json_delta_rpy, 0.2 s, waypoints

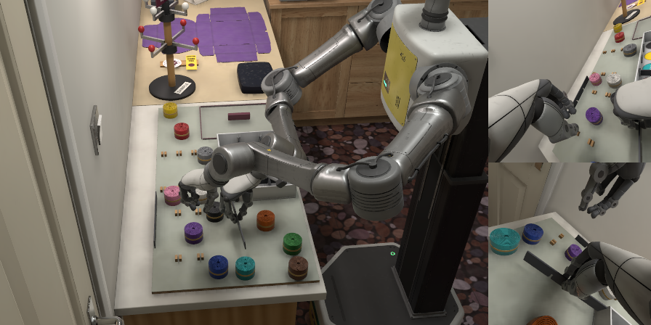R 589 180 65, 0 0 -100, 99 14 0, 0, tips 17 44 134, 25 58 135, 7 58 135, -11 44 66. L 690 251 179, 0 0 -100, -80 60 0, 18, tips 16 -34 134, 26 -68 135, 7 -68 136, -11 -43 71. Base. Camera 698 1384 1217, -8 -78 -62, -99 10 0

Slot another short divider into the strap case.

{"right": {"position": {"x": -1.3, "y": -11.8, "z": 37.7}, "rotation": {"roll": 0.0, "pitch": 0.1, "yaw": 2.7}, "thumb": {"thumb_x": 1.5, "thumb_y": 15.1, "thumb_z": -5.9}, "index": {"index_x": -1.9, "index_y": -9.1, "index_z": -3.5}, "middle": {"middle_x": -0.5, "middle_y": -7.4, "middle_z": -3.9}, "ring": {"ring_x": 0.0, "ring_y": 1.0, "ring_z": -3.0}}, "left": {"position": {"x": 28.3, "y": -29.1, "z": -14.6}, "rotation": {"roll": 0.1, "pitch": -0.2, "yaw": 7.3}, "thumb": {"thumb_x": 0.2, "thumb_y": -0.3, "thumb_z": 0.0}, "index": {"index_x": -0.1, "index_y": 0.7, "index_z": 0.0}, "middle": {"middle_x": 0.0, "middle_y": 0.3, "middle_z": 0.0}, "ring": {"ring_x": 0.0, "ring_y": -0.6, "ring_z": -0.3}}}
